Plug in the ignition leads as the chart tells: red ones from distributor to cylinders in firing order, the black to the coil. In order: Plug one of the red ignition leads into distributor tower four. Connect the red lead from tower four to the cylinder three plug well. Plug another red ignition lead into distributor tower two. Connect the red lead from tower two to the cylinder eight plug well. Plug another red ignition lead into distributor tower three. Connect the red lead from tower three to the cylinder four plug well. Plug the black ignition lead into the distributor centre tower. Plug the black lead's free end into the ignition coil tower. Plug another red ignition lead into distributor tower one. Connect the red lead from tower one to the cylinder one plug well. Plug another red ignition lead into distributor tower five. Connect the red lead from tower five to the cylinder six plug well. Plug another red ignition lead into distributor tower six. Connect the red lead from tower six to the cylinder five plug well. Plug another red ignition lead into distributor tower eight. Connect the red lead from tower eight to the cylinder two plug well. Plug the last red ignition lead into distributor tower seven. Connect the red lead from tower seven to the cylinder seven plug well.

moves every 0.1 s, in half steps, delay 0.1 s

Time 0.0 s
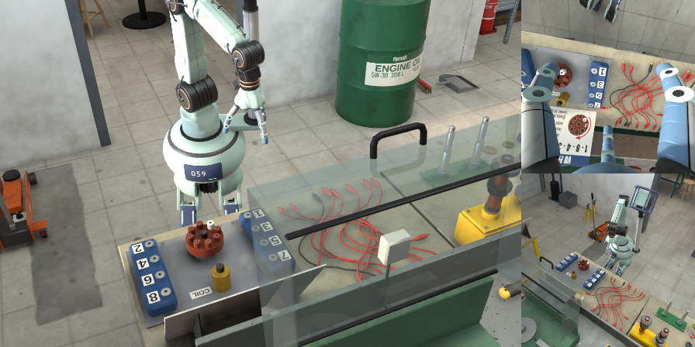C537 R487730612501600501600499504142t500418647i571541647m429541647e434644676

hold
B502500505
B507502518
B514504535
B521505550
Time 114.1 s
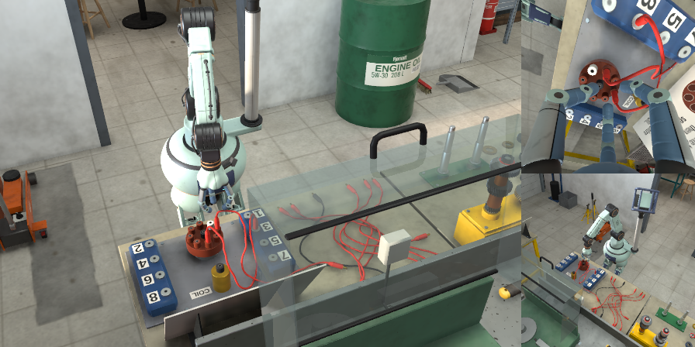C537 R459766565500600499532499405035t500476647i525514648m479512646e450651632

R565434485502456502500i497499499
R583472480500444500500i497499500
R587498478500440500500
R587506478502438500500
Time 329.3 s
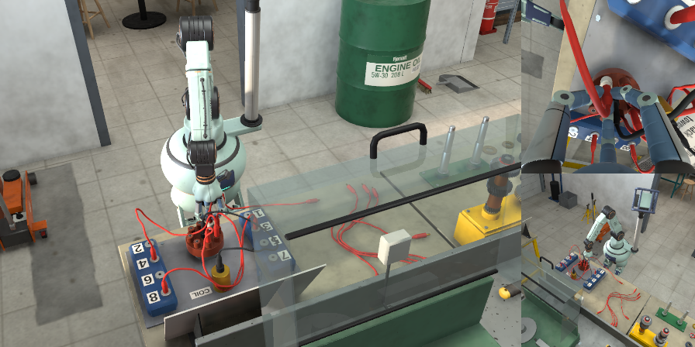C537 R453787571500600500530500405009t500485645i509506645m490505644e449655624

Rt500517491i480487486m518490488
Rt500514492i483488488m515491490
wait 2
R496500498504500496500
R496502496506500492500t500516492i482488487m516491489
R496506496504500494500
R498510498502500498500t500517491i480487486m518490488
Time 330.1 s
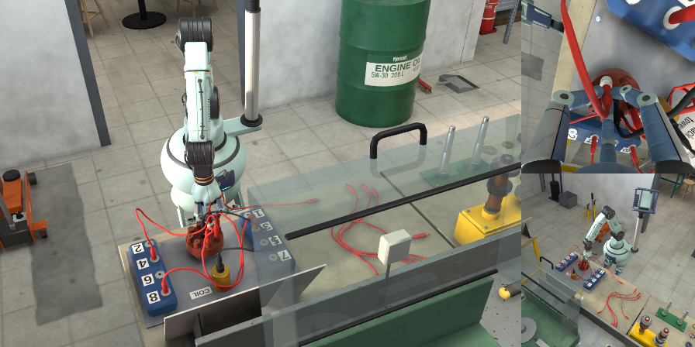C537 R452787571503600502530501405010t500484645i510506645m490505644e448655622

R500516500t500520489i477485483m520488485
R500522500t500523487i475483479m523486482
R500526500t500524486i473483478m524486481
R500532500t500524485i471483476m526485479
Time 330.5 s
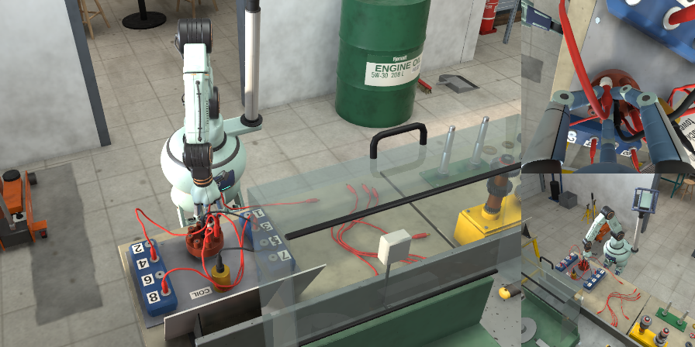C537 R452788571504600503530501405009t500485645i510506644m491505643e448656621

R500532498t500525484i470483474m527485477
R500530498t500526483i469482473m527485477
R500530498t500528482i468481471m529484475
Rt500530480i466480468m531483472
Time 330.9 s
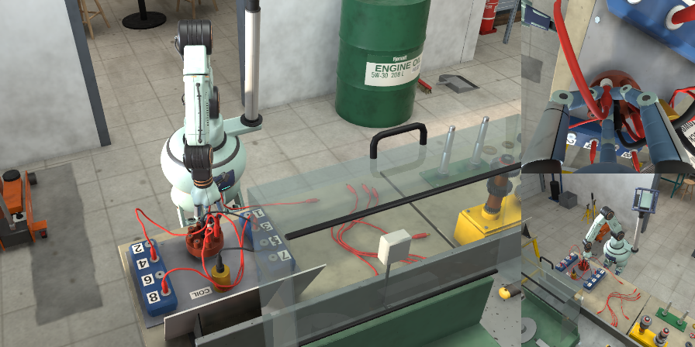C537 R452789571504600502530501405008t500484644i509505643m491505642e448657620

Ri465480467
Rm531482471
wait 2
R500518498498500504500t500517491i480488486m518490488
R500508498494500508500t500501500i499500500m501500500
R500506498t500498500i501501500m499501500
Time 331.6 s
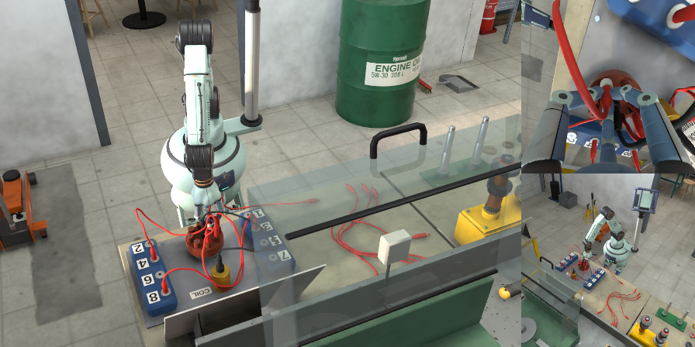C537 R452789571502600501529500404009t500484644i510505644m491505642e449657621

R500506498t500497500i502502500m497502500
hold
R500502498
R500498500t500499500
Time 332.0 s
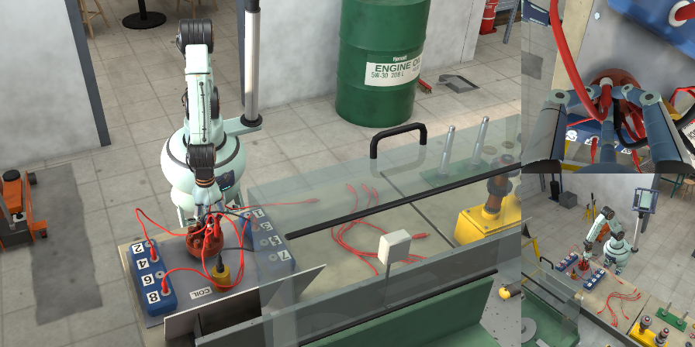C537 R452789571501600500530500404014t500480644i512506644m490505642e449656621

R500488500i501502500m498502501
R500466498500500502500t500501500
R500440500t500502500
R500408502500498500500
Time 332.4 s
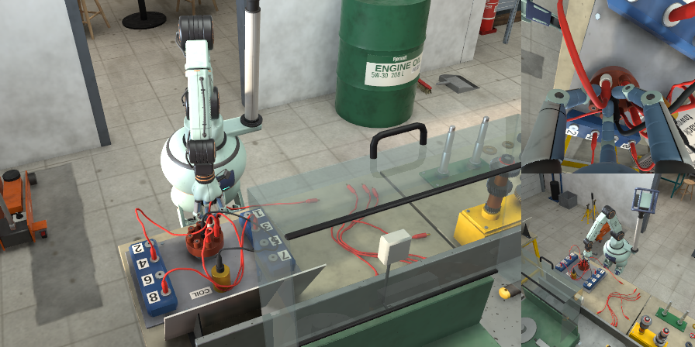C537 R452784570500600500530500405017t500480645i513508644m488507642e449655624

R504386504500494500500t500499500i504502501m497502501
R519380511500482500500t500497501i506503502m494503503
R537394522502466500500t500496501i506503502m494504503
R553436530504452498500t500497502i505502502m495503503
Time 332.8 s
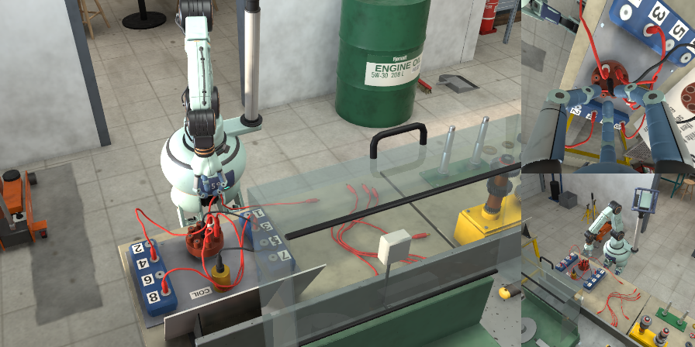C537 R455760572500600499539499408023t500479645i517510645m484509644e448648642

R564478535504440498500t500497501m496502501
R568500537504436498500i502501501m498502501
R568506537504438498500
R566508539504438498500
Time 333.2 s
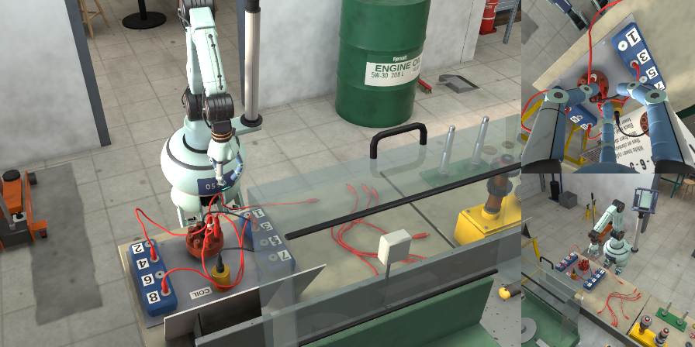C537 R469754580501600501575500434031t500476646i520512646m480512646e448646650

R566508537504438498500m499500500
R568506537504436498500
R566506539506436498500
R566506539506438498500
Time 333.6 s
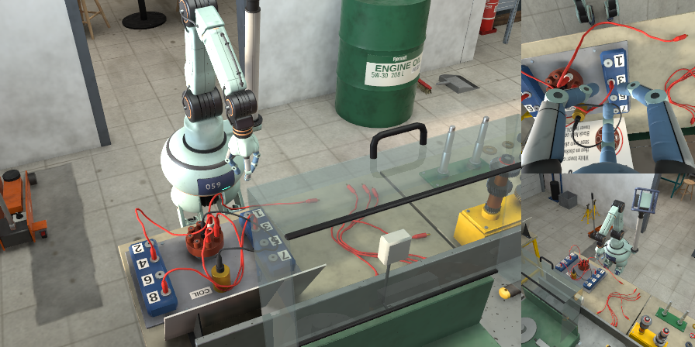C537 R484756589500600504597501477032t500476646i521512647m479512646e449646650

R568508537504438498500
R566508537504438500500
R564512537504438500500
R560518537504438500500
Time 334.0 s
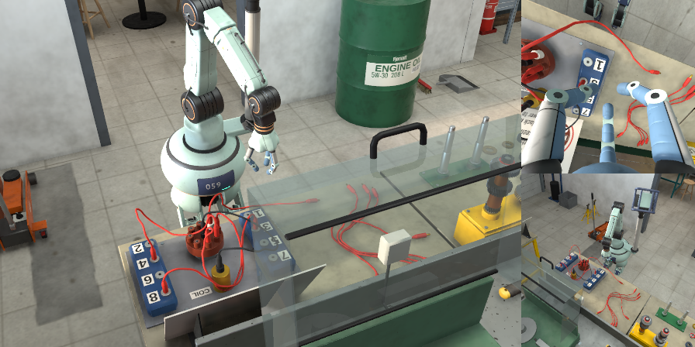C537 R498757598497600507597501525032t500476646i521512647m479512646e452646648

R560524535504438502500
R558532533504438502500
R554542532504436502500
R552546532504436502500
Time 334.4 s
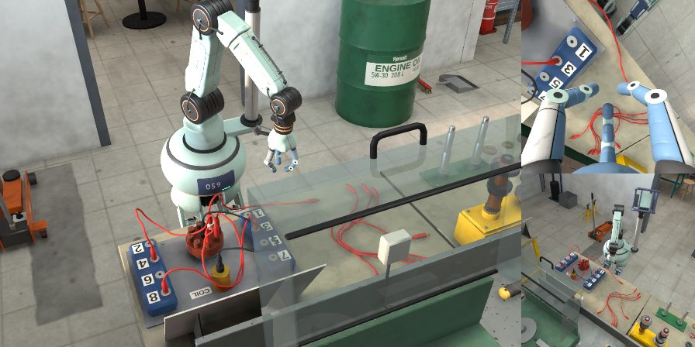C537 R511763605492599507574501567032t500476646i521512647m479512646e460649644

R551546530502438502500
R549548530502438502500
R550550532502438502500
R549548530502438502500
